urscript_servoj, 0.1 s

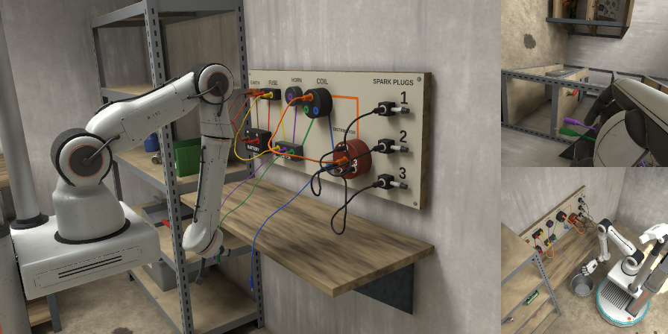R joints 2 62 131 92 86 75, 473 203 671, 77 35 -54, -39 92 4, 17, tips 24 40 155, 25 94 157, 9 62 105, -14 57 94, -30 56 84. Torso joints 513. Base. Camera -118 -1049 1315, 49 83 -26, 85 -52 -7
servoj([0.0377, 1.0819, 2.2897, 1.6024, 1.4942, 1.3126])
rq_move(223)
set_thumb([0.024, 0.040, 0.155])
set_index([0.025, 0.094, 0.157])
set_middle([0.009, 0.062, 0.105])
set_ring([-0.014, 0.057, 0.094])
set_little([-0.030, 0.056, 0.084])
set_torso([0.513])
set_base([0.000, 0.000, 0.0000])

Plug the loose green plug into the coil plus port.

servoj([0.0342, 1.0885, 2.2788, 1.6022, 1.4938, 1.3204])
set_base([0.000, 0.000, -0.0006])
